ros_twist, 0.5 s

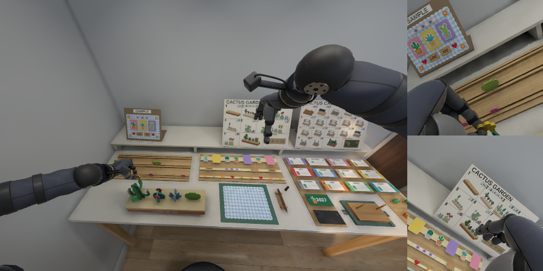R 487 -149 467, 0 0 -100, 100 0 0, 96, tips 15 -12 123, 21 106 124, 4 106 125, -13 107 122, -28 104 102. L 455 351 178, 7 -15 -99, -99 -13 -5, 0, tips 15 -40 125, 16 -55 126, 7 -44 67, -10 -42 59, -21 -41 54. Base. Head 5 41. Camera 135 7 729, 75 6 -66, 8 -100 0

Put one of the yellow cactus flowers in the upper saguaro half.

right_twist: {linear: {x: 0.000, y: 0.000, z: 0.000}, angular: {x: 0.00, y: 0.00, z: 0.00}}
right_gripper: {position: 0.096}
right_thumb: {thumb_x: 0.000, thumb_y: 0.000, thumb_z: 0.000}
right_index: {index_x: 0.000, index_y: 0.000, index_z: 0.000}
right_middle: {middle_x: 0.000, middle_y: 0.000, middle_z: 0.000}
right_ring: {ring_x: 0.000, ring_y: 0.000, ring_z: 0.000}
right_little: {little_x: 0.000, little_y: 0.000, little_z: 0.000}
left_twist: {linear: {x: -0.003, y: -0.002, z: -0.018}, angular: {x: -0.05, y: -0.09, z: -0.02}}
left_gripper: {position: 0.000}
left_thumb: {thumb_x: 0.000, thumb_y: 0.000, thumb_z: 0.000}
left_index: {index_x: 0.000, index_y: 0.000, index_z: 0.000}
left_middle: {middle_x: 0.000, middle_y: 0.000, middle_z: 0.000}
left_ring: {ring_x: 0.000, ring_y: 0.000, ring_z: 0.000}
left_little: {little_x: 0.000, little_y: 0.000, little_z: 0.000}
cmd_vel: {linear: {x: 0.000, y: 0.000}, angular: {z: 0.000}}
head: {pan: 0.00, tilt: 0.00}
